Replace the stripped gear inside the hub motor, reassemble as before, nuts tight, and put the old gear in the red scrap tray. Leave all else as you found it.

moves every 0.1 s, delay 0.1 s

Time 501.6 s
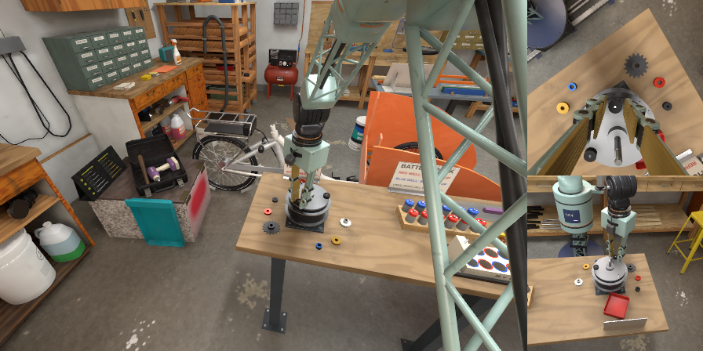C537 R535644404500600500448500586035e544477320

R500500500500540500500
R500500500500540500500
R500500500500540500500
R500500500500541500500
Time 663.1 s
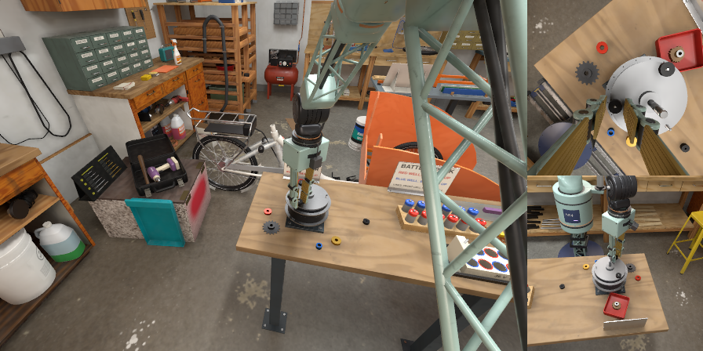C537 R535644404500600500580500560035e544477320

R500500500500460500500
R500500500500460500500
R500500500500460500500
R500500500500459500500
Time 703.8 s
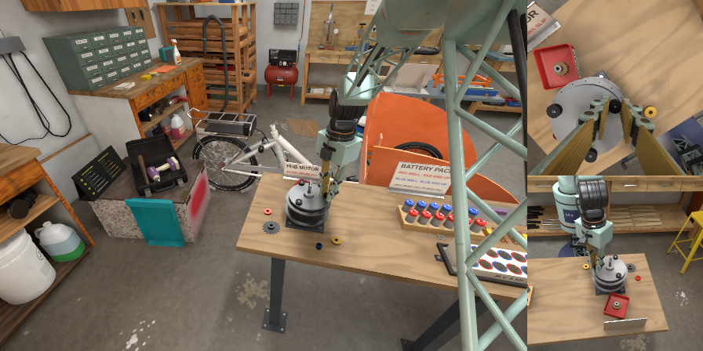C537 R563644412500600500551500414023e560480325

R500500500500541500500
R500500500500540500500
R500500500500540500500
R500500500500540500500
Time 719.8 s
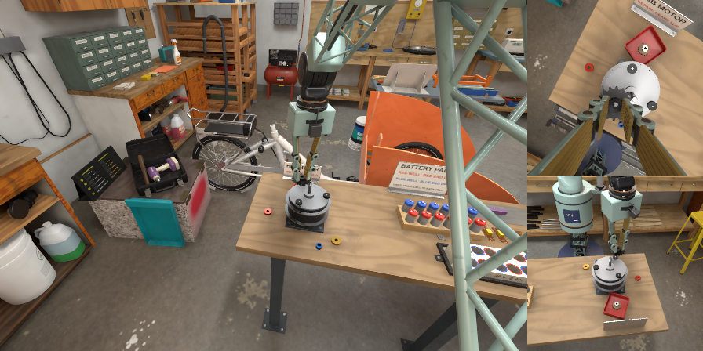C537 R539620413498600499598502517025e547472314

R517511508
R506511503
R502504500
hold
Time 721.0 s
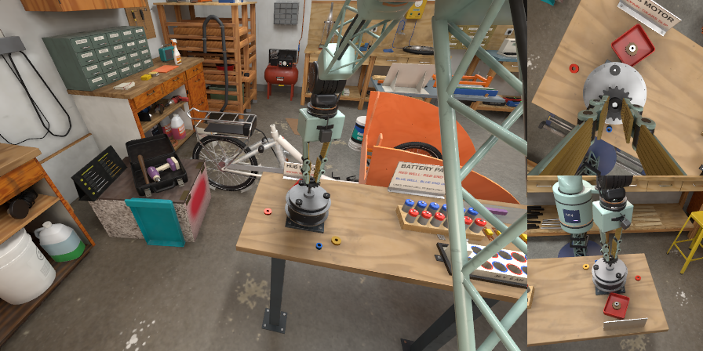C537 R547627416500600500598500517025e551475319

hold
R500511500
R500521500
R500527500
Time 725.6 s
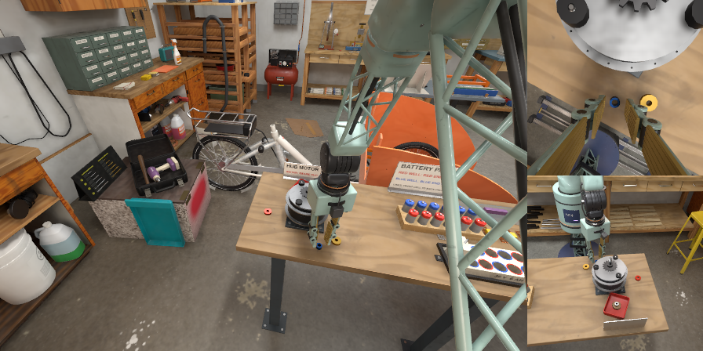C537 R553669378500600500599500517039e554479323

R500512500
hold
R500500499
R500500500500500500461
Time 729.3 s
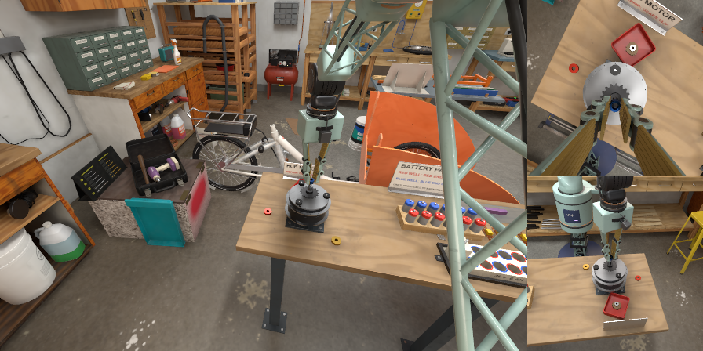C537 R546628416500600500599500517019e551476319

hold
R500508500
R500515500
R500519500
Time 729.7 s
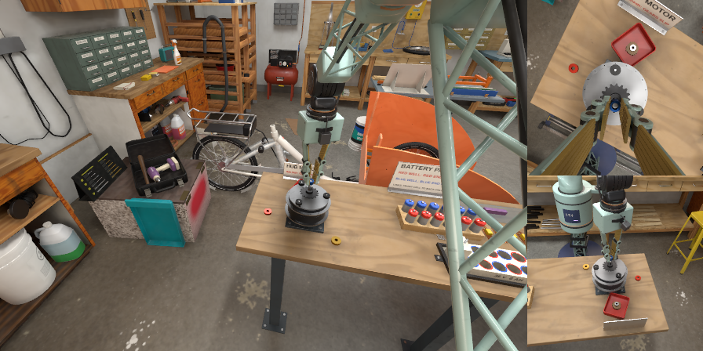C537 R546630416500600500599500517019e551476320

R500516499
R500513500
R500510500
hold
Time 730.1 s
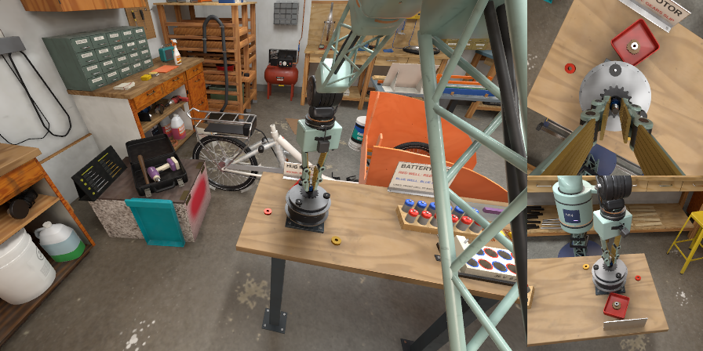C537 R546637416500600500599500517019e551479323

hold
R500501500500500500517
hold
hold
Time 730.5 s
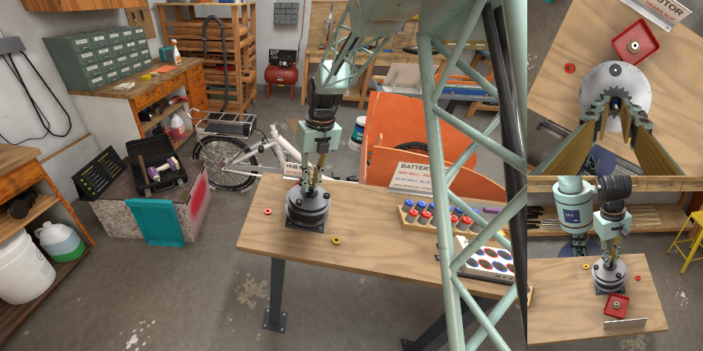C537 R546637416500600500599500517026e551479324

hold
R500498500
R500490500
R500480500
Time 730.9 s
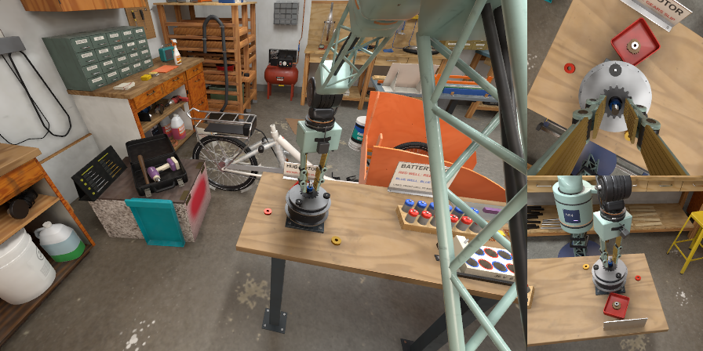C537 R546637416500600500599500517037e551479323

R500470500
R499467500500500500511
R493468501
R484474503
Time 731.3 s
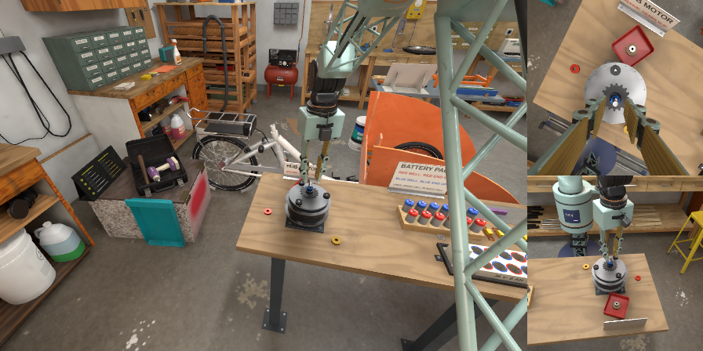C537 R546624416500600500599500517037e551475318

R467481506
R452486507
R443495509
R442505509
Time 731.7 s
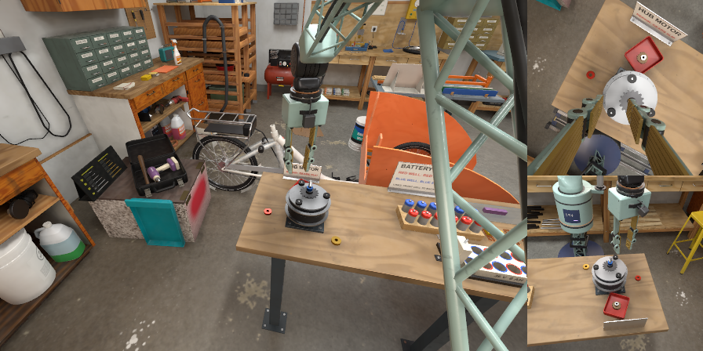C537 R530616418501600500599499517048e545473316

R450521508
R461536506
R475550505
R485557502
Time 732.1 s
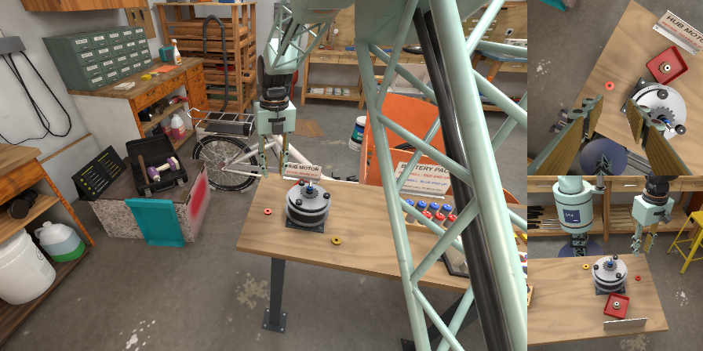C537 R511627421502600499599498517048e532480322

R493562501
R497561500
R500554500
R501545500
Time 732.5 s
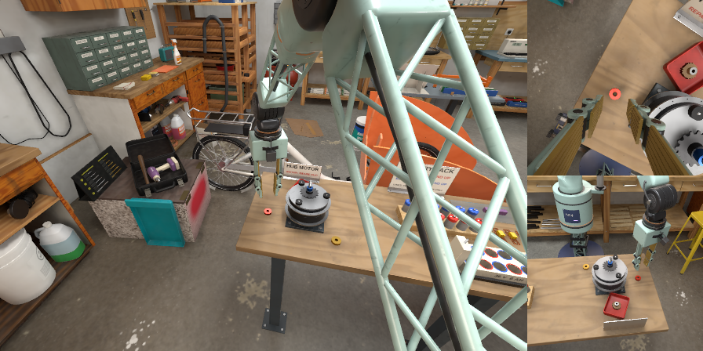C537 R507652422501600499599499517048e528491333

R501532500
R501519500
R501508499
hold
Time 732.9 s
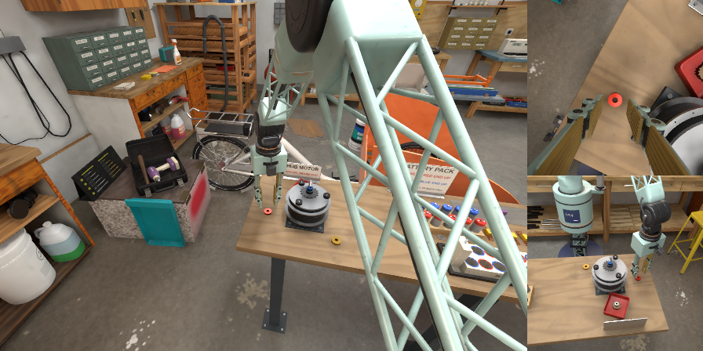C537 R508664422500600500599500517048e527498339

hold
hold
R500510500
R500520500
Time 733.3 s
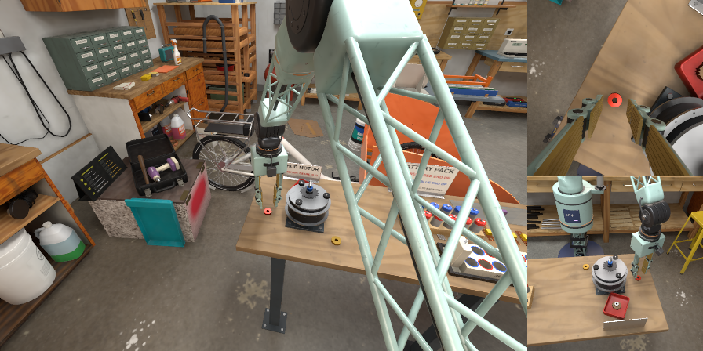C537 R508664422500600500599500517048e527498339

R500524500
R500519499
R500512500
hold
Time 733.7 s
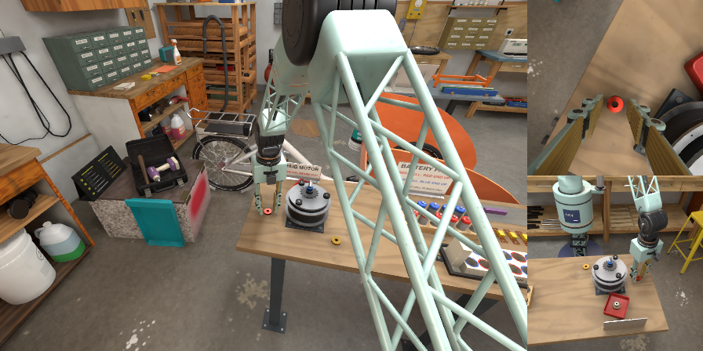C537 R508673422500600499599500517048e526503342

R500501500
R500500500500500500460
R500501500500500500460
R500500500500500500460
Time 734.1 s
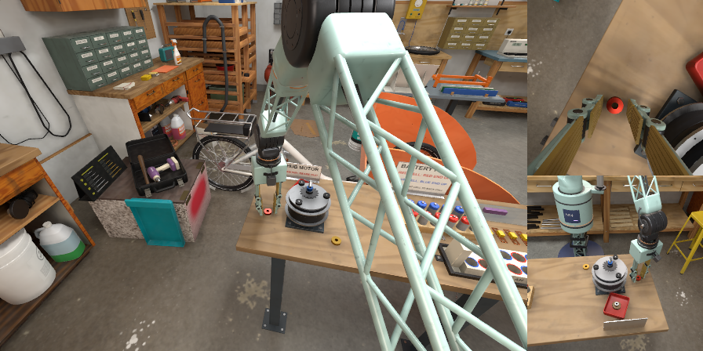C537 R508674422500600500599500517047e526504343

R500500500500500500460
R500500500500500500467
hold
hold
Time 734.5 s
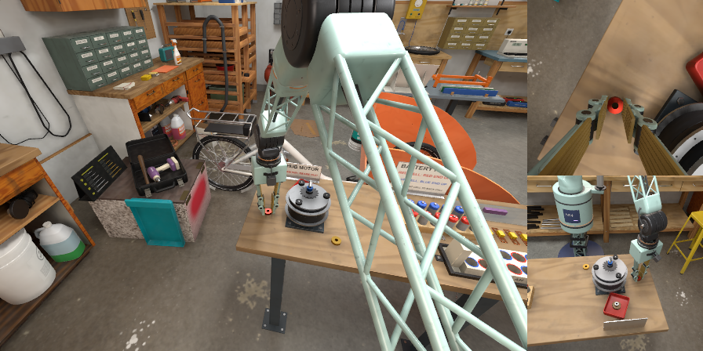C537 R508674422500600500599500517029e526504343

hold
R500483500
R500465500
R501448499
R502445500
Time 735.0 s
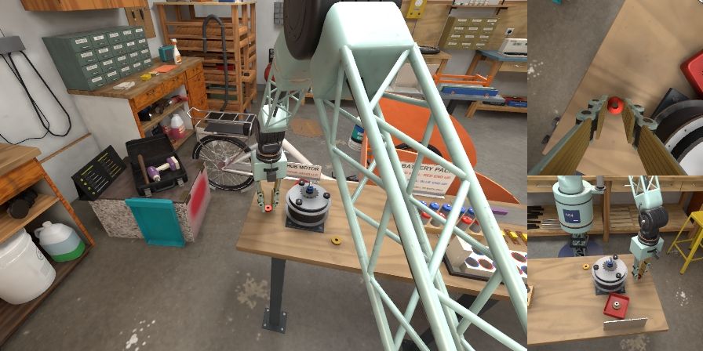C537 R508667422500600500599500517028e527499340

R506440499
R512438498
R522442496
R532448495
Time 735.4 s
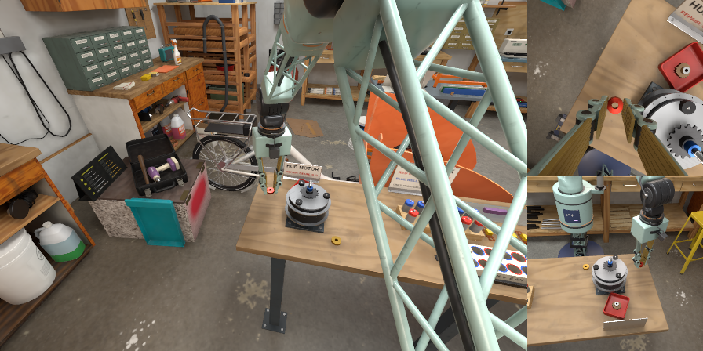C537 R510642421500600501599500517028e531486328

R545459494
R554470492
R558483492
R555494491
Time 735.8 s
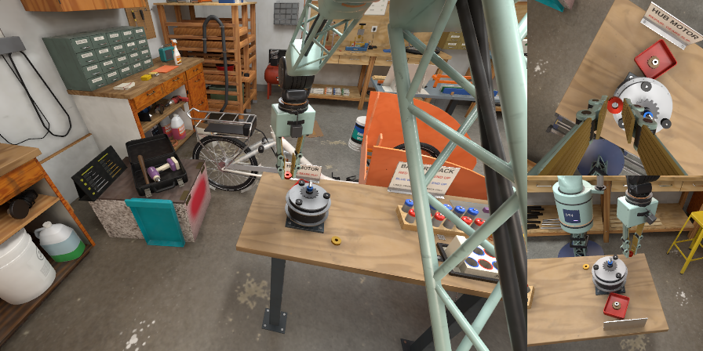C537 R528623419499600501598501517028e542476319

R541506494
R525512496
R511510498
hold
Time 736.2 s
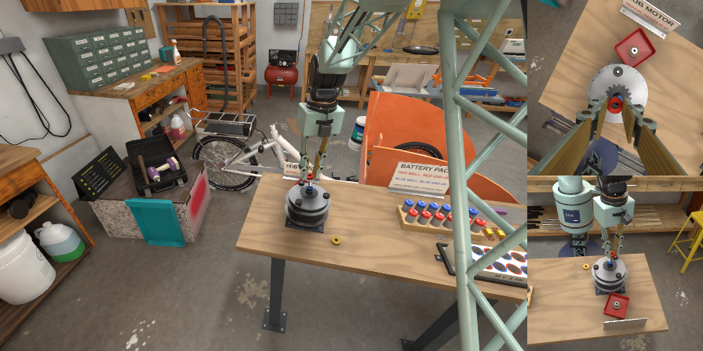C537 R546624416499600500599501517028e551474317

hold
hold
hold
hold
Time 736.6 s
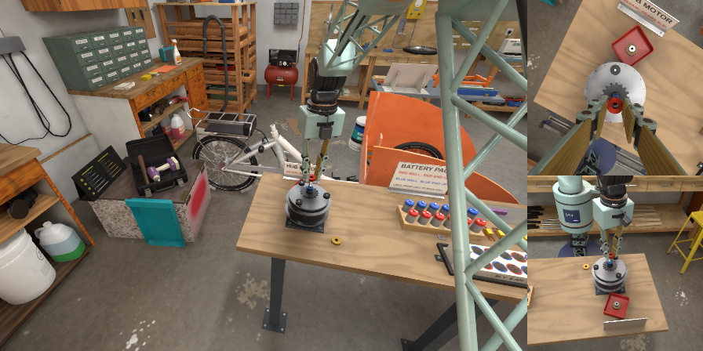C537 R547625416500600500599500517028e551474318

R500503500
R500506500
R500509500
R500509500
R500506500
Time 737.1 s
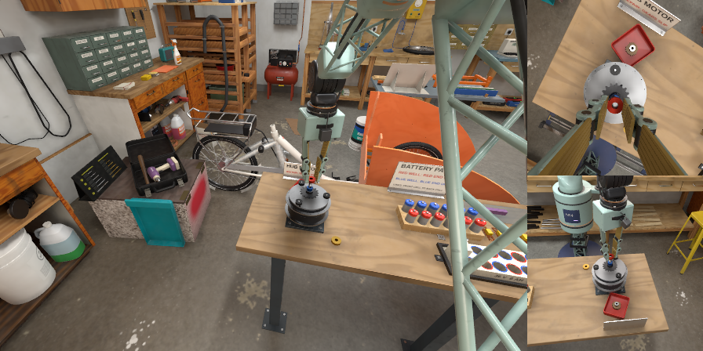C537 R547627416500600500599500517028e551475319

R500502500
hold
hold
R500508500
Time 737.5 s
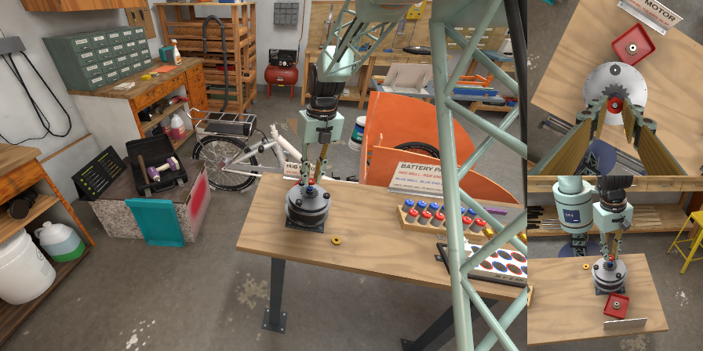C537 R547628416500600500599500517028e551476320

R500516500
R500517501
R500509500
R500504499
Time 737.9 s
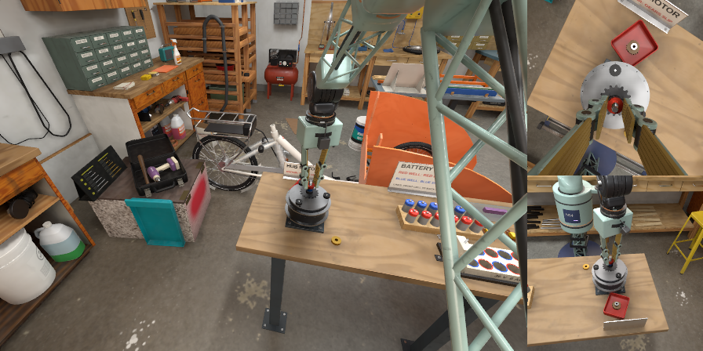C537 R547634416500600499599500517028e551478322

hold
hold
hold
R500501500500500500515
hold
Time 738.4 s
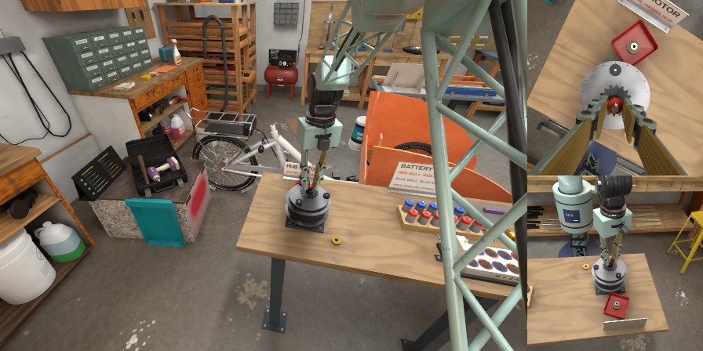C537 R547634416500600500599500517028e551478322

hold
hold
hold
hold
R500496500
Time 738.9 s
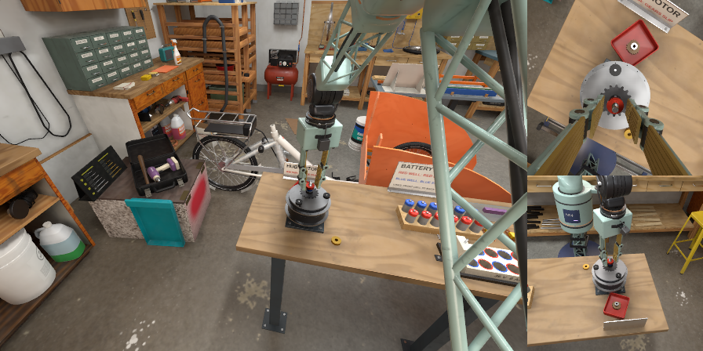C537 R547634416500600500599500517044e551478322

R500489500
R500480500
R500474500
R503472496500500500508
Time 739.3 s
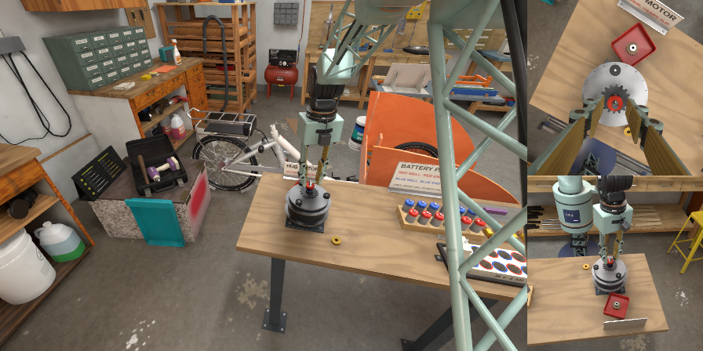C537 R547628416500600500599500517044e551476320

R507474491
R515478480
R524482467
R531489457
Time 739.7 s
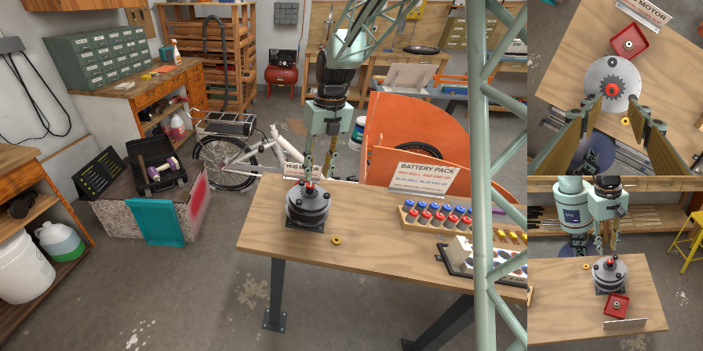C537 R551618409500600501599500517052e553470312

R535498453
R533512456
R527527463
R519542473
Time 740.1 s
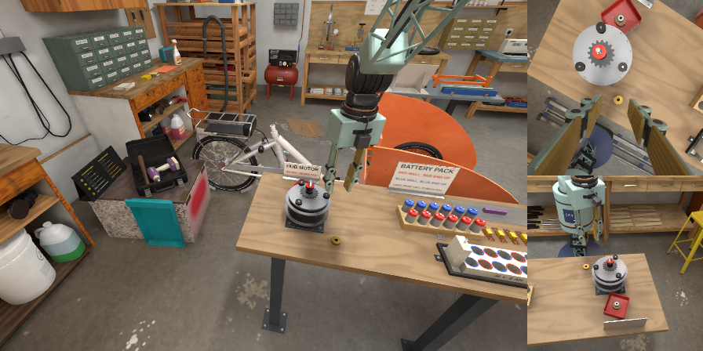C537 R565620391499600502598500517052e559461298

R512554483
R507560491
R503561496
R501556498
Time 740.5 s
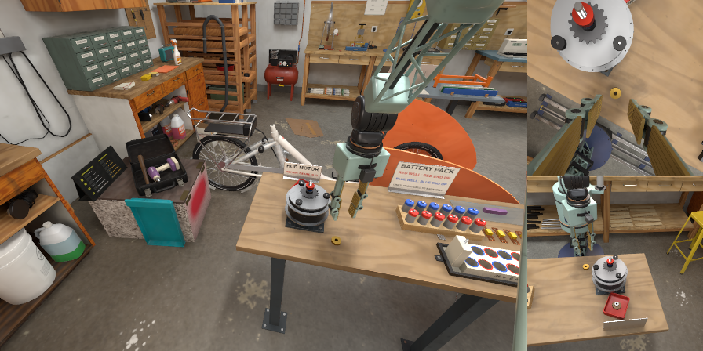C537 R570643384500600500599500517052e563466306

R500549499
R500537500
R500524501
R500512500
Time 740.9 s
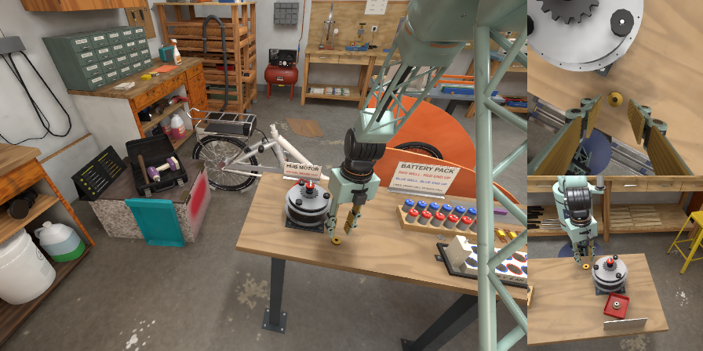C537 R570662383500600499599500517052e564477321

hold
hold
hold
hold
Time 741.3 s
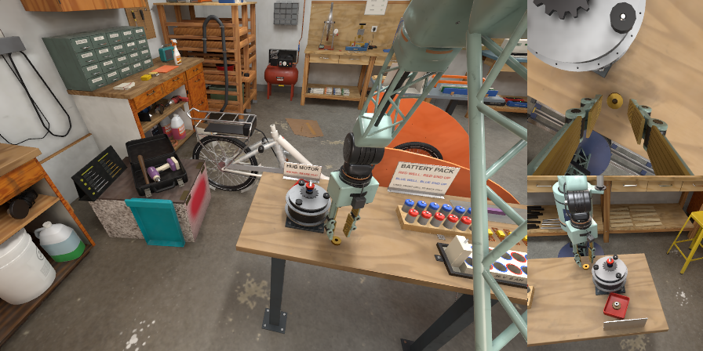C537 R570664384500600500599500517052e564479323

R500510500
R500520499
R500524500
R500519499
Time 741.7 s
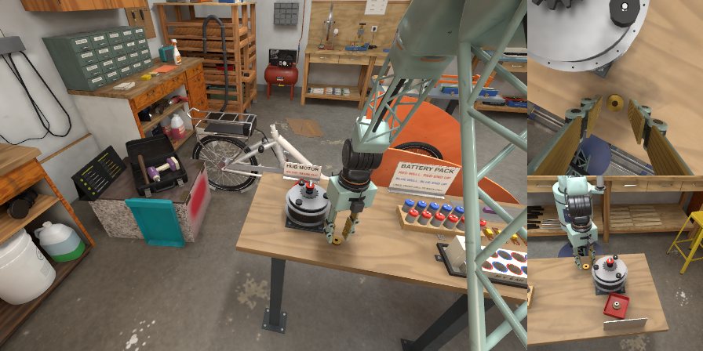C537 R570670383500600500599500517052e565481325

R500512500
R500506500
hold
R500500500500500500460
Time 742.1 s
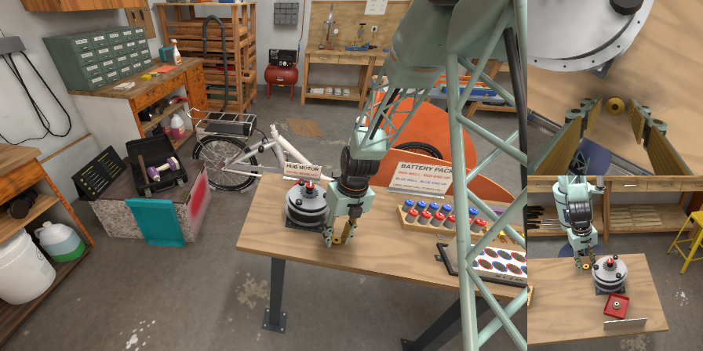C537 R570674383500600500599500517052e565485329

R500500500500500500460
R500500500500500500460
hold
R500500500500500500460
